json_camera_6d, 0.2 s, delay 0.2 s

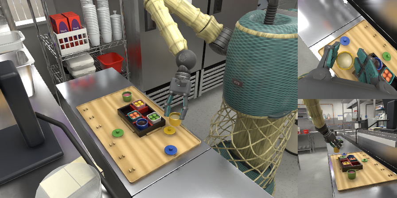R 107 63 977, -21 98 -3, -93 -19 32, 52. Base. Camera 739, -4 -82 -57
{"arm": {"position": [0.107, 0.063, 0.977], "rotation": [-0.308, -0.093, -0.947, -0.929, -0.188, 0.320], "gripper": 0.052}, "base": [0.000, 0.000, 0.000]}

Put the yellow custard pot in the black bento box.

{"arm": {"position": [0.032, 0.024, 1.036], "rotation": [-0.231, -0.083, -0.969, -0.962, -0.128, 0.240], "gripper": 0.046}, "base": [0.000, 0.000, 0.000]}
